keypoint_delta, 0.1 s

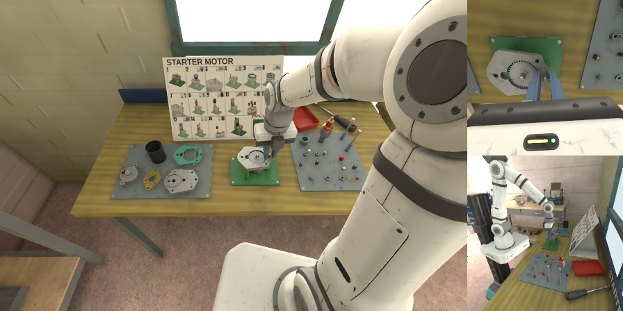R 115 515 406, 1 100 0, 99 -1 12, 13. Camera 605, 0 79 62, 100 0 0

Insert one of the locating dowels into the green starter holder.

R500498500492500499508500501
